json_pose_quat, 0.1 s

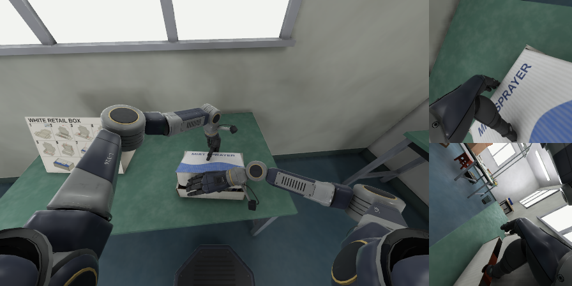R 356 46 890, 19 45 -87, -31 87 39, 93, tips 15 -3 123, 21 104 125, 4 107 125, -13 107 122, -28 104 102. L 553 10 870, -50 20 -84, -78 31 54, 96, tips 15 17 121, 22 -104 125, 4 -107 125, -13 -107 122, -28 -104 102. Base. Head 0 48. Camera 114 -1 1453, 67 0 -75, 0 -100 0
{"right": {"position": [0.356, 0.046, 0.890], "rotation": [0.130, -0.131, 0.958, 0.220], "gripper": 0.093, "thumb": [0.015, -0.003, 0.123], "index": [0.021, 0.104, 0.125], "middle": [0.004, 0.107, 0.125], "ring": [-0.013, 0.107, 0.122], "little": [-0.028, 0.104, 0.102]}, "left": {"position": [0.553, 0.010, 0.870], "rotation": [0.157, 0.537, -0.795, -0.235], "gripper": 0.096, "thumb": [0.015, 0.017, 0.121], "index": [0.022, -0.104, 0.125], "middle": [0.004, -0.107, 0.125], "ring": [-0.013, -0.107, 0.122], "little": [-0.028, -0.104, 0.102]}, "base": [0.000, 0.000, 0.000], "head": [0.001, 0.839]}

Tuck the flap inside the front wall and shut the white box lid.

{"right": {"position": [0.362, 0.038, 0.897], "rotation": [0.123, -0.138, 0.959, 0.213], "gripper": 0.096, "thumb": [0.009, -0.007, 0.122], "index": [0.021, 0.105, 0.125]}, "left": {"position": [0.548, 0.012, 0.863], "rotation": [0.133, 0.542, -0.805, -0.202], "gripper": 0.091, "thumb": [0.015, 0.010, 0.124], "index": [0.023, -0.099, 0.126], "middle": [0.004, -0.105, 0.126], "little": [-0.028, -0.105, 0.102]}}
